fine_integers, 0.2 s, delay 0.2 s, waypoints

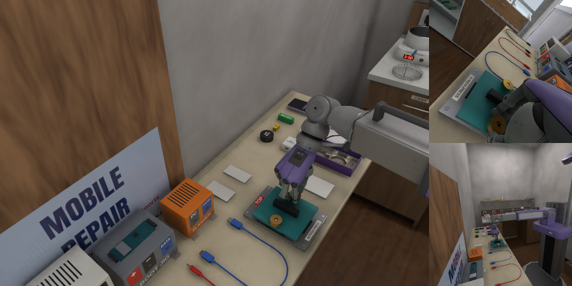R 612 -197 949, -3 -6 -100, 36 93 -7, 22, tips 14 27 122, 25 63 123, 6 65 123, -8 28 64, -17 31 56. Base. Camera 539 393 1618, 35 -68 -65, -91 -42 -5
61172,-19684,94943,-5679,-30720,1000,2244,1419,2672,12162,2482,6344,12301,550,6487,12278,-823,2826,6430,-1727,3107,5630,0,0,0

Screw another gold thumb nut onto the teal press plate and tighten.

62230,-21487,95183,-5637,-30793,1108,1572,1412,2453,12156,2420,6445,12330,548,6489,12247,-814,2858,6368,-1671,3120,5686,15,14,0
